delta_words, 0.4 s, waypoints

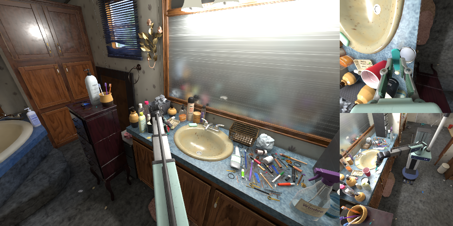R -35 614 859, 27 93 23, -57 35 -75, 17. Base. Camera 749, 0 46 89, 100 0 0

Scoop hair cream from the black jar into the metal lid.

R right 26 down 29 near 45 tipaway 4 ccw 5 tipright 7 close 17 B500500500
